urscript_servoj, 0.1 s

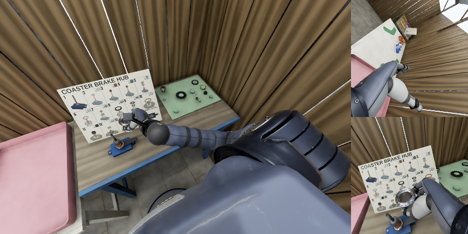R joints 13 27 -46 131 -15 -78 111, 482 -61 1037, 49 59 -64, 77 -64 1, 21, tips 15 21 124, 14 69 125, 7 45 63, -10 43 56, -22 42 51. L joints 28 16 24 143 -5 -95 114, 476 444 1338, 100 1 7, -2 -92 40, 96, tips 15 12 123, 21 -106 124, 4 -106 125, -13 -107 122, -28 -104 102. Torso joints 817. Base. Head -36 55. Camera 109 -43 1518, 47 -34 -82, -59 -80 0
servoj([0.2268, 0.4631, -0.8050, 2.2789, -0.2645, -1.3549, 1.9451]) # right
rq_move(199) # right
set_thumb([0.015, 0.021, 0.124]) # right
set_index([0.014, 0.069, 0.125]) # right
set_middle([0.007, 0.045, 0.063]) # right
set_ring([-0.010, 0.043, 0.056]) # right
set_little([-0.022, 0.042, 0.051]) # right
servoj([0.4823, 0.2786, 0.4268, 2.4917, -0.0932, -1.6610, 1.9858]) # left
rq_move(0) # left
set_thumb([0.015, 0.012, 0.123]) # left
set_index([0.021, -0.106, 0.124]) # left
set_middle([0.004, -0.106, 0.125]) # left
set_ring([-0.013, -0.107, 0.122]) # left
set_little([-0.028, -0.104, 0.102]) # left
set_torso([0.817])
set_base([0.000, 0.000, 0.0000])
set_head([-0.6359, 0.9532])

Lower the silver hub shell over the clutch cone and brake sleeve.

servoj([0.3092, 0.3478, -0.8611, 2.2073, -0.2620, -1.3874, 1.8990]) # right
rq_move(241) # right
set_thumb([0.018, 0.050, 0.116]) # right
set_index([0.020, 0.041, 0.115]) # right
set_ring([-0.011, 0.043, 0.055]) # right
servoj([0.4819, 0.2791, 0.4286, 2.4928, -0.0909, -1.6611, 1.9851]) # left
set_base([0.000, 0.000, -0.0002])
set_head([-0.6335, 0.9536])
